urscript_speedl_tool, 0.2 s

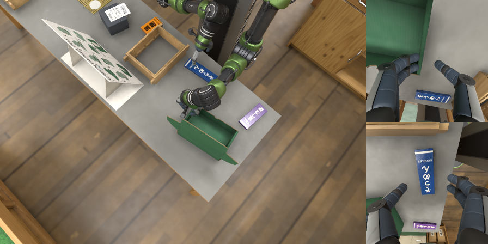R 133 1037 640, 0 100 0, 59 0 81, 81, tips 0 -50 145, 12 49 147, -12 48 147. L 75 1068 378, 1 100 0, -88 1 47, 30, tips 0 24 145, 12 -23 146, -12 -23 146. Base. Camera 1167, 5 96 28, 100 -5 0

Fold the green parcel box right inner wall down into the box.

speedl(in_tool([0.000, 0.002, -0.001, 0.00, 0.00, 0.00]), a=5) # right
rq_move(89) # right
set_thumb([0.000, 0.000, 0.000]) # right
set_index([0.000, 0.000, 0.000]) # right
set_middle([0.000, 0.000, 0.000]) # right
speedl(in_tool([0.000, 0.003, 0.048, -0.04, 0.01, 0.03]), a=5) # left
rq_move(194) # left
set_thumb([0.000, 0.000, 0.000]) # left
set_index([0.000, 0.000, 0.000]) # left
set_middle([0.000, 0.000, 0.000]) # left
set_base([0.000, 0.000, 0.00])
